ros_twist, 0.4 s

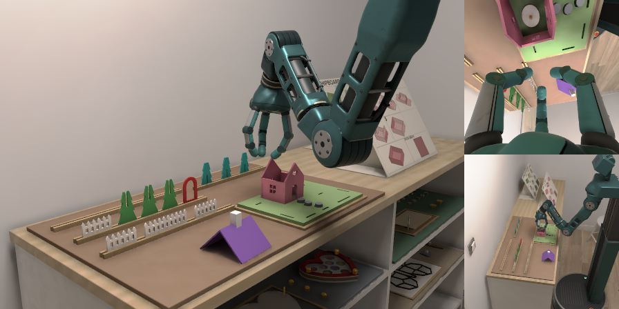R 431 -154 953, 0 23 -97, -64 75 18, 35, tips 0 -26 152, 22 13 153, -22 13 153. Base. Camera -107 744 1193, 56 -80 -23, -82 -57 -1

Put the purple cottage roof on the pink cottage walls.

twist: {linear: {x: -0.059, y: 0.184, z: -0.005}, angular: {x: -0.18, y: -0.14, z: 0.67}}
gripper: {position: 0.036}
thumb: {thumb_x: 0.000, thumb_y: 0.000, thumb_z: 0.000}
index: {index_x: 0.000, index_y: 0.000, index_z: 0.000}
middle: {middle_x: 0.000, middle_y: 0.000, middle_z: 0.000}
cmd_vel: {linear: {x: 0.000, y: 0.000}, angular: {z: 0.000}}
